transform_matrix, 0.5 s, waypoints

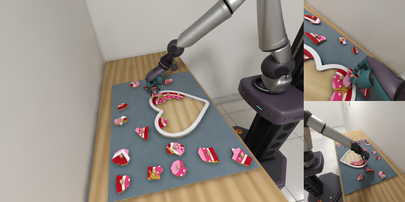R 588 -136 73, 0 0 -100, 100 -9 0, 0, tips 15 37 125, 16 60 125, 7 45 64, -10 42 58, -22 41 52. Base. Camera 673 514 561, -7 -76 -64, -98 18 -11
matrix: 0.092 0.996 0.001 0.588 0.996 -0.092 0.003 -0.136 0.003 0.001 -1.000 0.073; gripper: 0.000; thumb: 0.015 0.037 0.125; index: 0.016 0.060 0.125; middle: 0.007 0.045 0.064; ring: -0.010 0.042 0.058; little: -0.022 0.041 0.052
base: 0.000 0.000 0.000

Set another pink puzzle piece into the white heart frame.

matrix: -0.597 0.802 0.012 0.576 0.802 0.597 0.017 -0.082 0.006 0.019 -1.000 0.074; thumb: 0.016 0.044 0.122; index: 0.016 0.053 0.123; ring: -0.010 0.042 0.057; little: -0.021 0.041 0.052
